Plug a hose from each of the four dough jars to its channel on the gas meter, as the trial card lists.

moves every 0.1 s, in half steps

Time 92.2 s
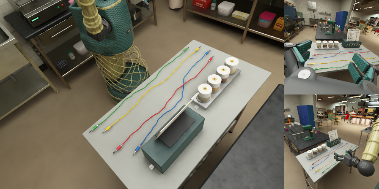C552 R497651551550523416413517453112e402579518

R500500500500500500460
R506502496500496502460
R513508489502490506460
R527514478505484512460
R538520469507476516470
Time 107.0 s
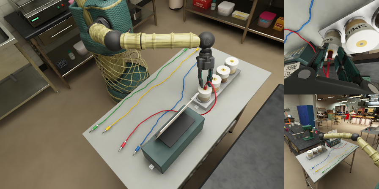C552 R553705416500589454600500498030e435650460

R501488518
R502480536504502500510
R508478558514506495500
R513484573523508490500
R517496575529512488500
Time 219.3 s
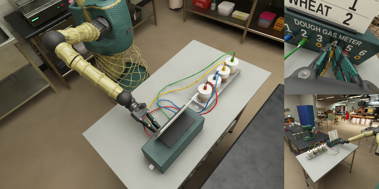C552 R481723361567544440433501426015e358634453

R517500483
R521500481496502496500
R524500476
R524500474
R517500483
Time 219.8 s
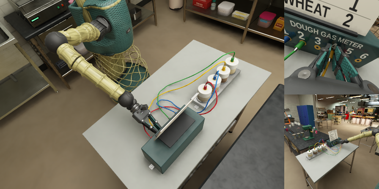C552 R483723359567544440432501426015e360635452

R502500500500500500500
hold
hold
hold
hold
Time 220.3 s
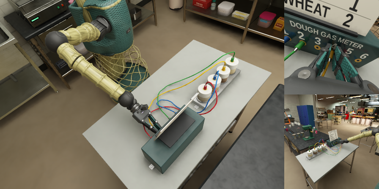C552 R483723359566544440432501426015e361635452

R500500504
R498500506
R496500506
hold
hold
R498500502
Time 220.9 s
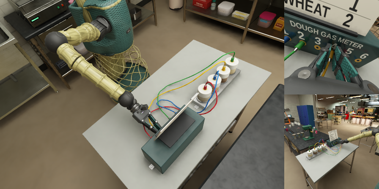C552 R483723359567543439432501426015e360635452

R502500500500500500515
R504500500
hold
hold
R500496502
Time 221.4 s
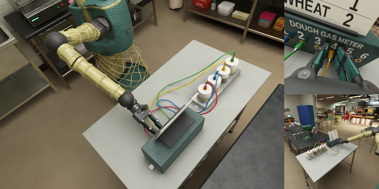C552 R483723359567543439432501427030e360635452

R493482509
R481466519502500502527
R468446534504500506500
R459432547507502510500
R452424555509504511500
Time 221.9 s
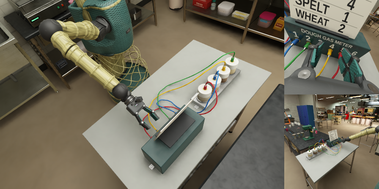C552 R476711367564549441432501427057e358621461

R448422558511506513500
R450426558511506515500
R453434553511506513500
R463450539509504509500
R471470520507502508500
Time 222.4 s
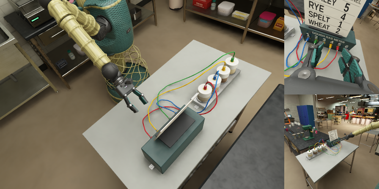C552 R464694380557559443429500430057e363595486

R482490505
R496494506502502504500
R499494508
hold
hold
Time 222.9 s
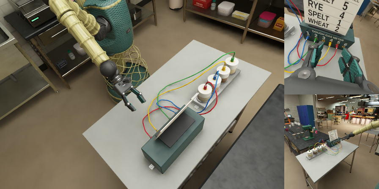C552 R462693381555562444428500430057e366591491

hold
hold
hold
hold
hold
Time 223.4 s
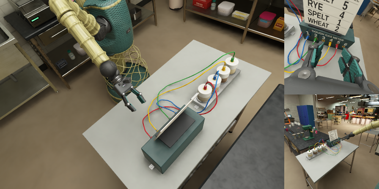C552 R462693381555562444428500430057e366591491

hold
hold
hold
hold
hold
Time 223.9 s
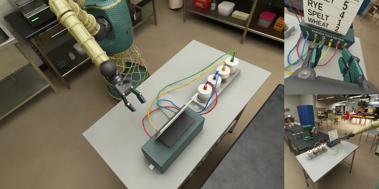C552 R462693381555562444428500430057e366591491

hold
hold
hold
hold
hold
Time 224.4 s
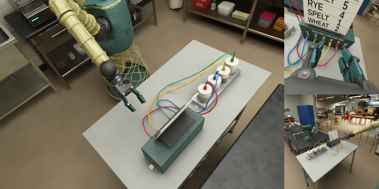C552 R462693381555562444428500430057e366591491

done
